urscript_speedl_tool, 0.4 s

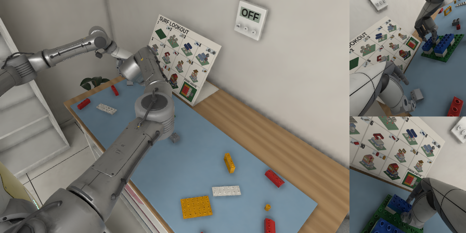R -64 722 798, 1 100 2, 92 -2 40, 14, tips 15 30 134, 16 71 135, 7 49 68, -11 46 60. L -229 717 966, 0 100 0, -100 0 -7, 28, tips 14 -20 134, 16 -81 136, 7 -47 80, -11 -44 71. Base. Camera 1585, 0 73 69, 100 0 0

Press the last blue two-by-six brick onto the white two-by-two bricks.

speedl(in_tool([0.002, 0.001, 0.012, 0.00, 0.00, 0.00]), a=5) # right
rq_move(255) # right
set_thumb([0.000, 0.000, 0.000]) # right
set_index([0.000, 0.000, 0.000]) # right
set_middle([0.000, 0.000, 0.000]) # right
set_ring([0.000, 0.000, 0.000]) # right
speedl(in_tool([0.000, 0.000, 0.000, 0.00, 0.00, 0.00]), a=5) # left
rq_move(186) # left
set_thumb([0.000, 0.000, 0.000]) # left
set_index([0.000, 0.000, 0.000]) # left
set_middle([0.000, 0.000, 0.000]) # left
set_ring([0.000, 0.000, 0.000]) # left
set_base([0.000, 0.000, 0.000])
